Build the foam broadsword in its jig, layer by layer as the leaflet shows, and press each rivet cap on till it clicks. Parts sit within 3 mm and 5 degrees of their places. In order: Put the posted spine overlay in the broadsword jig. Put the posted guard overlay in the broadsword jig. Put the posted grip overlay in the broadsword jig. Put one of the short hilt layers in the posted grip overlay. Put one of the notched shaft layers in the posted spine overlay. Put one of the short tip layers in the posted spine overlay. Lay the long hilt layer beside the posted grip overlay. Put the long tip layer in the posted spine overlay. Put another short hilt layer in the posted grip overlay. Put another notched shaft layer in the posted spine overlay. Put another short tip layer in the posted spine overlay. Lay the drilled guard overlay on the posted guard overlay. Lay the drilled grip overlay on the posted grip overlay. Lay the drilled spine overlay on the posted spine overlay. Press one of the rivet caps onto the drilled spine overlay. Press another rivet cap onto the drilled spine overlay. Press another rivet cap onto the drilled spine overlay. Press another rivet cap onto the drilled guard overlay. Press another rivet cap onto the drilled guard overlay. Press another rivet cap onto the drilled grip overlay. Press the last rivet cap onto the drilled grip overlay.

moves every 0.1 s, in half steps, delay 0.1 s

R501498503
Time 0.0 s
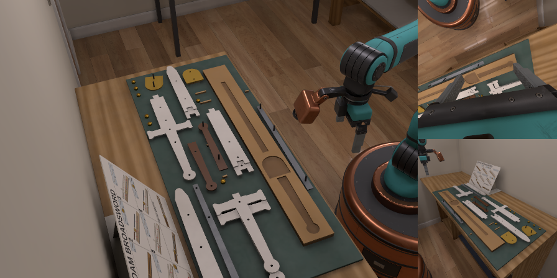C545 R586726478500600500516500401110

B504499500
B515495500
B530491500
B543487500
R499498502 B552484501
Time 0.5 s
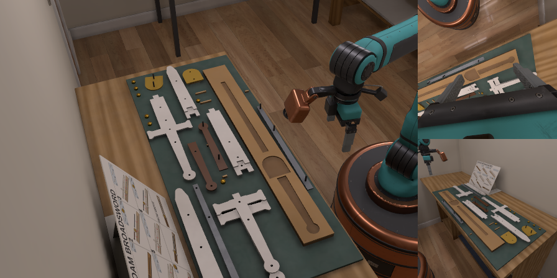C545 R577726479500600500516500401110

B555482501
B554483500
B548485500
B538488500
B525492500
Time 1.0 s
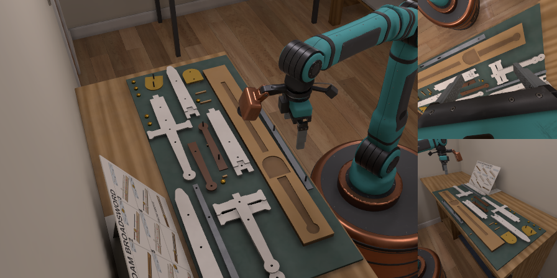C545 R551726483500600500516500401110

hold
hold
hold
hold
R498500504
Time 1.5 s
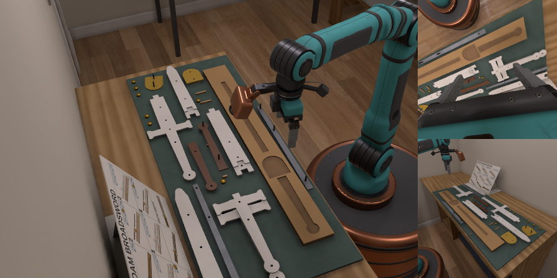C545 R545726484500600500516500401110

R503506517
R505516533500498500460
R504534559500496500460
R504548579500494500460
R503560596500492500460
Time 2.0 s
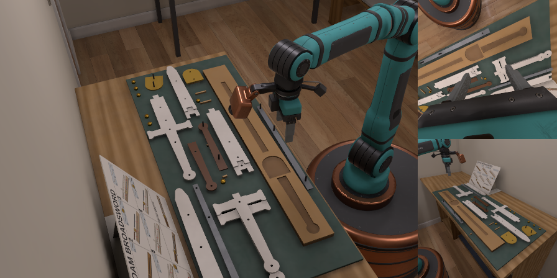C545 R545730490500600500517500402067

R506564604499492502465
R504568607499492502500
R506568608500492500500
R506568608500492500500
R504568607502492501500
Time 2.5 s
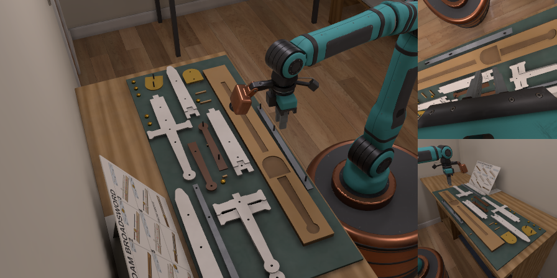C545 R545745512501600499523499403024

R504568607502492501500
R506568608502492501500
R505570605502492501500
R506572604501492503500
R504574594501492503500
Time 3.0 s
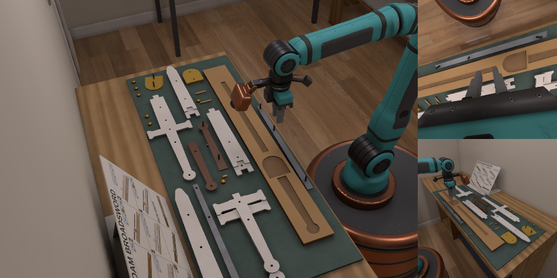C545 R546760535501600500529499404024

R503570580502492501500
R503558556502494501500
R503546532
R502530514
R502518505500498500500
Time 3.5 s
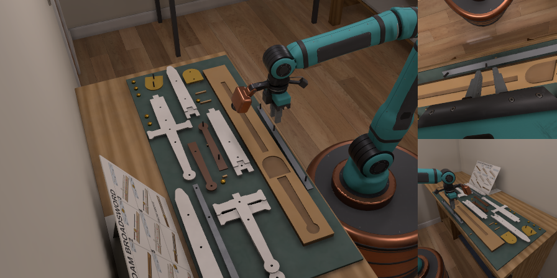C545 R546774549500600500533500406024

R502508501
hold
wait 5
R502496501
hold
hold
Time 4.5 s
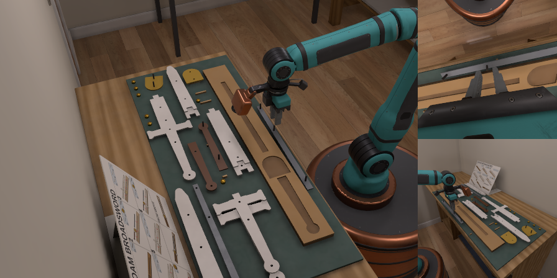C545 R546776549500600500534500406024

hold
R502510501502500501500
R500522500504500502500
R500532500505502502500
R497534501
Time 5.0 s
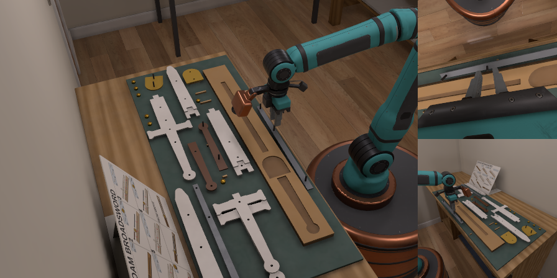C545 R546778549500600501534501406024

R499534502503500503500
R499532502
R502526501
R502518501500500500500
hold
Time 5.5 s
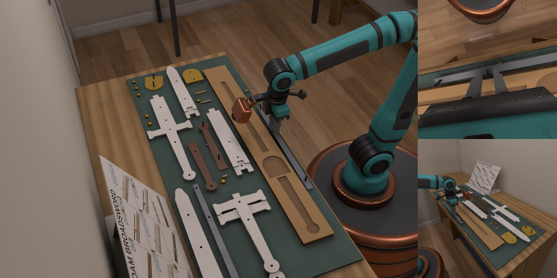C545 R546785549498600503534503406024

hold
hold
R502498501500500500476
hold
hold
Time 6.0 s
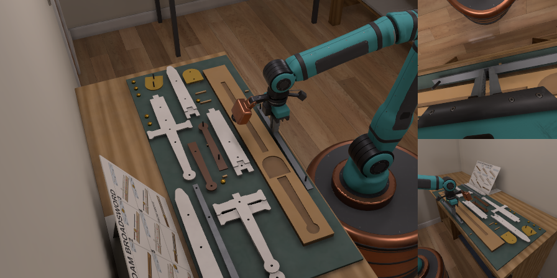C545 R546786550499600503534503406005

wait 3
R503482499
R502462501
R499430502
R492412507
R464420526498500499500
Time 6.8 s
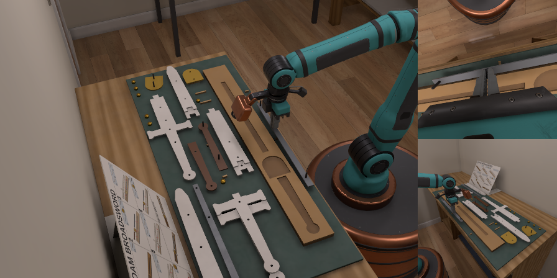C545 R546781550498600503534503406004

R435442547496500498500
R409472564495500498500
R402492572495500498500
R408518568496500498500
R421538559496498498500
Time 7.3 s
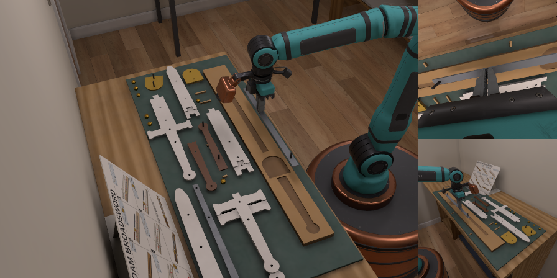C545 R532769559500600499534499406004

R450550539
R478552519
R498542505
R503528499
R501518498
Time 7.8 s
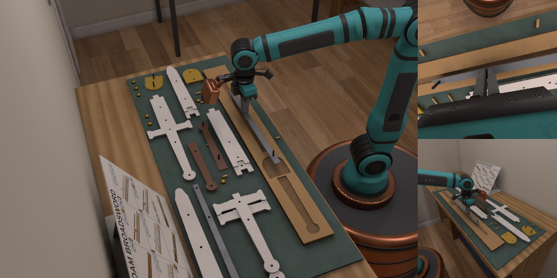C545 R521779567501600498534497406004

R501510498
R502504501
hold
R502498501
hold
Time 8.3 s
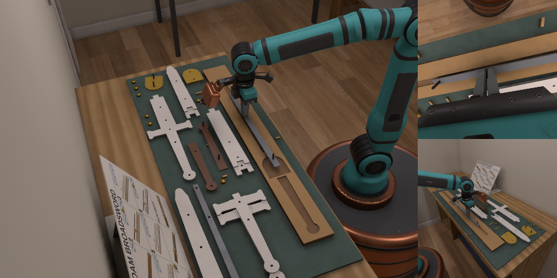C545 R521782567501600498534498406004

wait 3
R502502501
R502506501
R502510501
R502510501
R502508501
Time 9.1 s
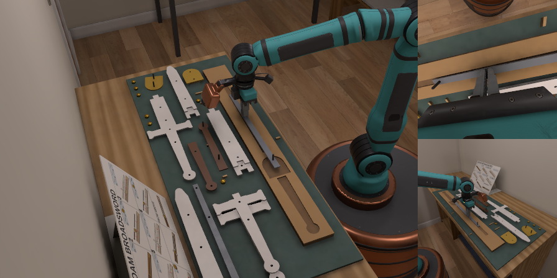C545 R521783567501600498534498406004

R499506506
R491502529
R482500553499500502500
R473500578
R470498590
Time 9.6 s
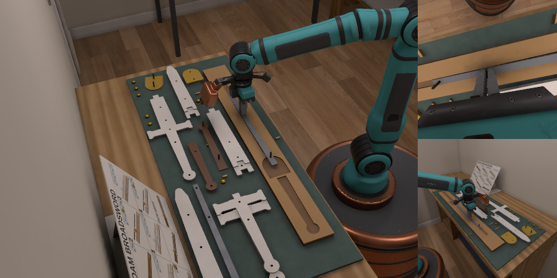C545 R519784572501600497535497406004

R474498582
R478498567
R487500543
R492500523502500501500
R498500510502500501500
